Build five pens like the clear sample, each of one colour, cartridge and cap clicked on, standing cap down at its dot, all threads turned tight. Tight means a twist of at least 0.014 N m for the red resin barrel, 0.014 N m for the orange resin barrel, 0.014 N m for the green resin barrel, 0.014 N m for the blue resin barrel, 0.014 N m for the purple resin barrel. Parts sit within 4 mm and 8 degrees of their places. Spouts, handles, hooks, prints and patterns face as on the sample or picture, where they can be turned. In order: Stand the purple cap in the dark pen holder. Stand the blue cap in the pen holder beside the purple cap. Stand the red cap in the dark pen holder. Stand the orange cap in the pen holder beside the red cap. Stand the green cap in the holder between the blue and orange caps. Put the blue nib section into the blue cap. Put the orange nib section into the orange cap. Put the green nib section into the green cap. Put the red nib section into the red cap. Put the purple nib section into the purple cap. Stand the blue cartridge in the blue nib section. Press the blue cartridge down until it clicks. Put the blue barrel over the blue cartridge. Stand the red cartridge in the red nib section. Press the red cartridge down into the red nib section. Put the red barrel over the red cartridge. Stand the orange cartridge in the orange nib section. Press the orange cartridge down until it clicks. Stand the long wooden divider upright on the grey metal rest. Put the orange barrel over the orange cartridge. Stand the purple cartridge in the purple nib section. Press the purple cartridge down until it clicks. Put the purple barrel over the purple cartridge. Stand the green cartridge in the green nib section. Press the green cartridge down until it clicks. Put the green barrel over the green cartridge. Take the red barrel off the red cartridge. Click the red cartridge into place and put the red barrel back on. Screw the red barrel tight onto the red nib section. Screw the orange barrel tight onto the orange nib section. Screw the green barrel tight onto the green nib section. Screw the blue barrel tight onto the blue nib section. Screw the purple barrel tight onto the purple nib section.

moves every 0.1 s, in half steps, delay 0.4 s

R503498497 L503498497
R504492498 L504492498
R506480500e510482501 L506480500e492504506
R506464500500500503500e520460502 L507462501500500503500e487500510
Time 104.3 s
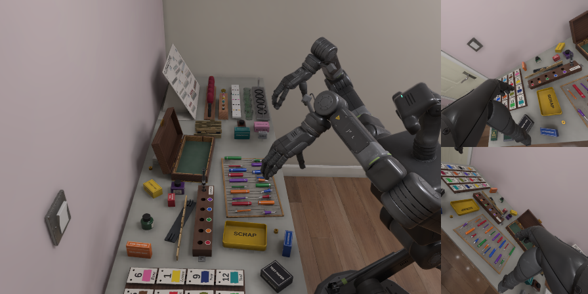C534 R569660565500600500403500476096t515488623i521606624m504606625r487607622l472604602e628662619 L547661467500600500597500525096t515512623i521394624m504394625r487393622l472396602e607636406

R507450498e528440502 L507450498e489490512
R507442498e531428499 L507442498e493480516
R504444498e528428499 L504444498e496478518
R501450499e521436501 L501450499e499474516
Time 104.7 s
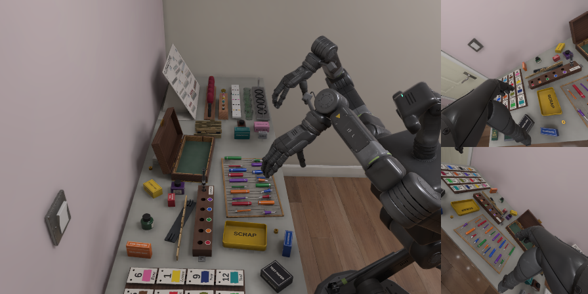C534 R569657566500600500403500476096t515488623i521606624m504606625r487607622l472604602e630658619 L548657468500600500597500525096t515512623i521394624m504394625r487393622l472396602e606636407

R500452497e518440501 L500454497e502470513
R500454497e516442501 L500456497e503470511
R500456497e516444501 L500458497e502472513
R500456497e516446501 L500458497e502470513
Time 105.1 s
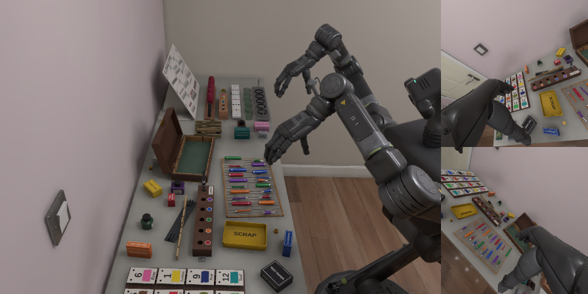C534 R570646566499600500403499476096t515488623i521606624m504606625r487607622l472604602e636644618 L549646468499600500597501525096t515512623i521394624m504394625r487393622l472396602e606632409

R501456499e514446500 L501458499e502472513
R500458497e511448500 L500460497e500474511
R500458497e510450501 L500460497e499474513
R498458496500500500500e508446500 L500460497e497476514
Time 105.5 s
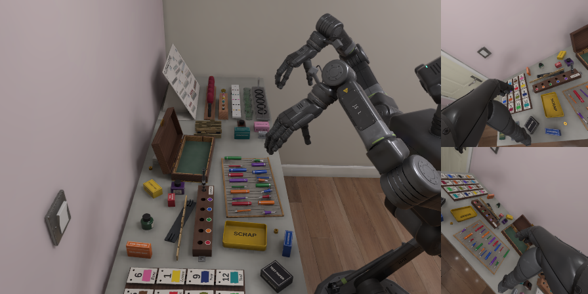C534 R570637566499600500403499476096t515488623i521606624m504606625r487607622l472604602e639632618 L548638468499600500597501525096t515512623i521394624m504394625r487393622l472396602e606626411

R500458497e508446500 L499460499e496478516
R499466499e506452503 L497466497501500499500e495484514
R499480499e503470503 L498482496e492498514
Re499488501 Le492508511
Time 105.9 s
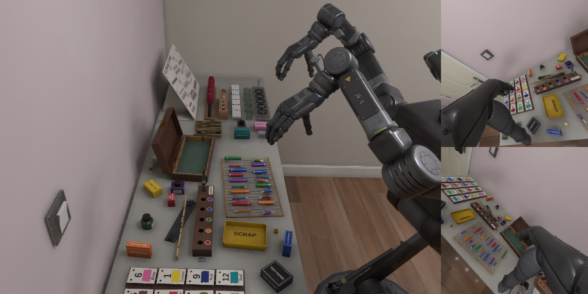C534 R569629565500600500403499476096t515488623i521606624m504606625r487607622l472604602e641621618 L548630468499600500597501525096t515512623i521394624m504394625r487393622l472396602e606621413

hold
R500496497500500500500
hold
hold
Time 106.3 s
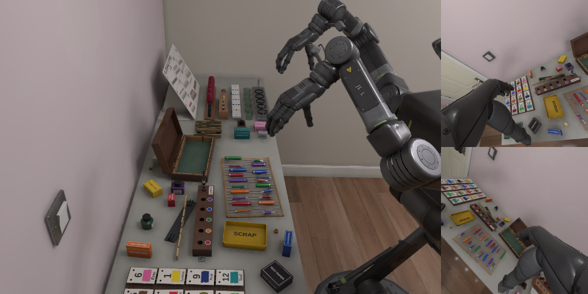C534 R569625566500600500403500476096t515488623i521606624m504606625r487607622l472604602e642614619 L548626467500600500597500525096t515512623i521394624m504394625r487393622l472396602e605620415

R503496497
B505496495
B514488486
B525478476
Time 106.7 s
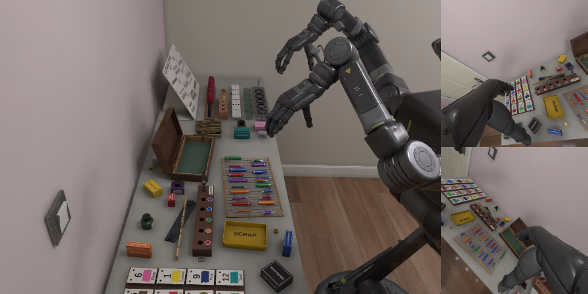C534 R569625566500600500403500476096t515488623i521606624m504606625r487607622l472604602e642614618 L548626467500600500597500525096t515512623i521394624m504394625r487393622l472396602e605621415

L486504506499500499500 B535469467
L485504507 B542462460
B546458455
B547457454
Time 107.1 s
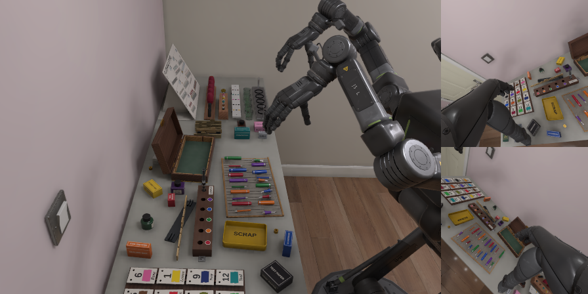C534 R567624571499600500402499479096t515488623i521606624m504606625r487607622l472604602e641614622 L543625474499600501598501521096t515512623i521394624m504394625r487393622l472396602e596620421

B546458455
B541463460
L508496491 B534469466
B525477475
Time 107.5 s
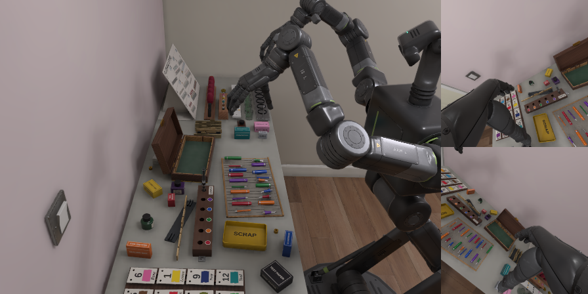C534 R554625597500600500400500491096t515488623i521606624m504606625r487607622l472604602e636614637 L518626504500600500600500509096t515512623i521394624m504394625r487393622l472396602e567620443

B515487486
hold
hold
hold
